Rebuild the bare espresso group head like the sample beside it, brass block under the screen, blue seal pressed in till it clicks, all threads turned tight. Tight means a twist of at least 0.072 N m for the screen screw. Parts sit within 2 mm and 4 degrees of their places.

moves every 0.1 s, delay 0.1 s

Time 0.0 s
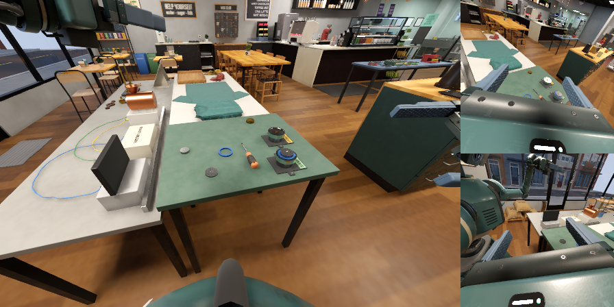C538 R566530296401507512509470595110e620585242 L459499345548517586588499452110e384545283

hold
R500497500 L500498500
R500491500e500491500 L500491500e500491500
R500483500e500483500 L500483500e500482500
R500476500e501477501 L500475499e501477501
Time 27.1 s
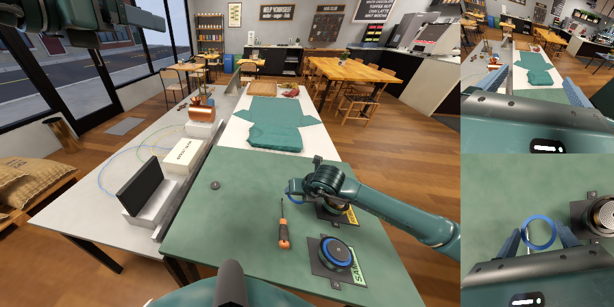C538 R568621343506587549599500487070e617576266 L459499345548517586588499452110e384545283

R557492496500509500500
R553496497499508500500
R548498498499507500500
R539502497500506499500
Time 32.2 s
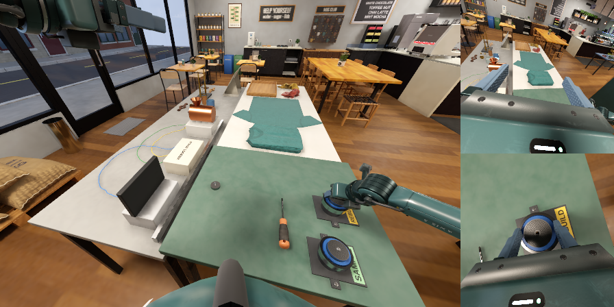C538 R604626342517585550595499469064e630563251 L459499345548517586588499452110e385545284

R499514497
R499509498
R499503499
R499497500
R496488501
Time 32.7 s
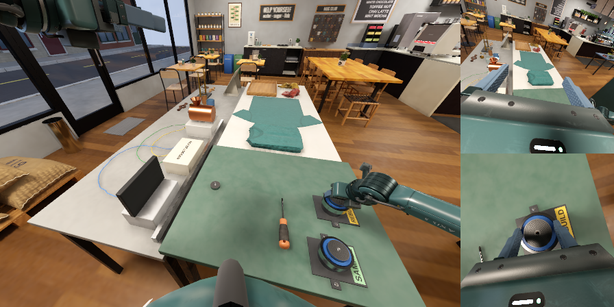C538 R604626341516586548595499469064e630563250 L459499345548517586588499452110e384545283

R490480503500499501500
R475482506500497500500
R459488511500495500500
R448494513501493500500
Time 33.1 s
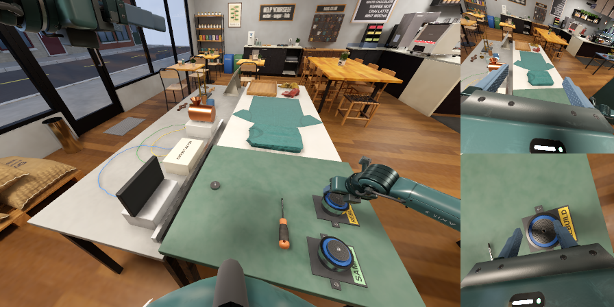C538 R598620342514587548596500471064e629563252 L459499345548517586588499452110e384545283

R446497514501493500496
R446499513501493500500
R446500513501492500494
R446501513501492500500
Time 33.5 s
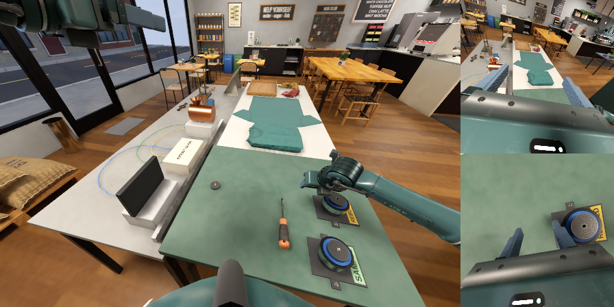C538 R576618348509586549598500481060e620573264 L459499345547517586588499452110e384545283

R446501514501493500496e470513531
R446502513501493500500
R446503514501493500495
R446504513500493501500
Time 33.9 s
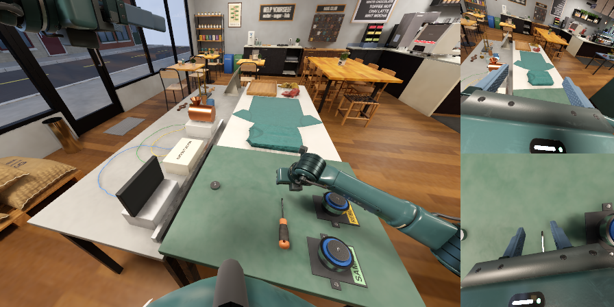C538 R553619354504586551600500492051e608579277 L459499345547517586588499452110e384545283

R446504513500492501496
R446504513501492500500
R446505513501493500496
R446506512501493500500
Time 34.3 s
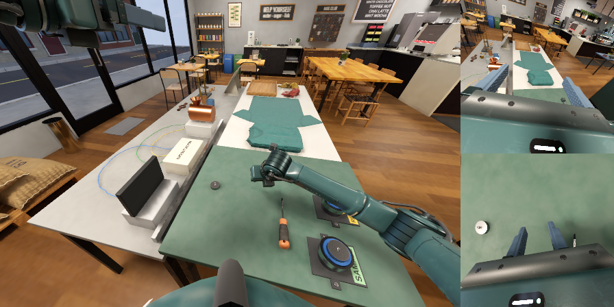C538 R530621360498586552600500503042e591583288 L459499345547517586588499452110e384545283

R446507513501493501495
R446508513501492501500
R447509512501492500497
R452511510501493500500
